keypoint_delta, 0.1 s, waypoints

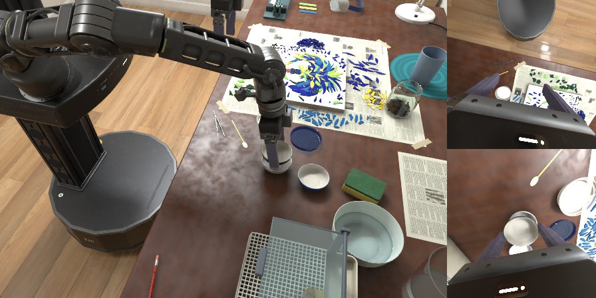R 146 665 560, 20 98 -6, 26 0 96, 84. L 6 499 821, 0 100 0, 26 0 97, 110. Camera 1490, 0 76 65, 100 0 0

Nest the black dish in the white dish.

R506507502501501505498500496 L500500500
